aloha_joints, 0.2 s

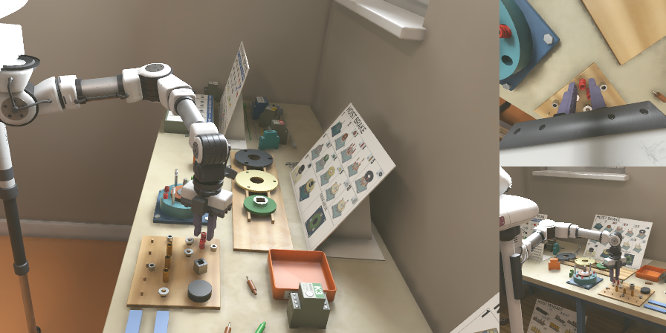R joints -16 100 97 89 80 83 46, 735 -263 36, 0 0 -100, 88 -47 0, 23. Torso joints 608. Base. Camera 692 -1167 684, 13 88 -45, 99 -9 11
[-0.286, 1.745, 1.694, 1.560, 1.392, 1.450, 0.812, 0.21, 0.608, 0.000, 0.000, 0.000]

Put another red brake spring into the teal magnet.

[-0.289, 1.744, 1.693, 1.561, 1.393, 1.447, 0.813, 0.09, 0.608, 0.000, 0.000, 0.000]
